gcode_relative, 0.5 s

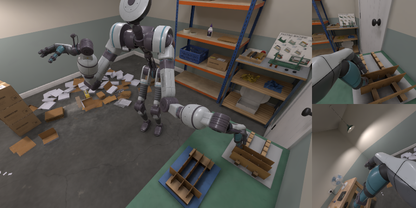R 610 -407 443, 92 -33 -22, -33 -94 7, 119, tips 21 -14 152, 30 130 154, 6 130 155. L 556 837 74, 19 46 -87, 93 -38 0, 15, tips 21 -40 153, 30 -76 155, 6 -75 155. Base. Camera 1141 563 793, -68 -29 -67, -37 93 -3

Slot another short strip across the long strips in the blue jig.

T2 G91 G1 X0.0 Y0.0 Z0.0 A0.0 B0.0 C0.0 S0.6
T2 M100 (thumb) 0.2 -7.2 0.0
T2 M100 (index) 0.0 9.9 0.2
T2 M100 (middle) 0.0 9.7 0.1
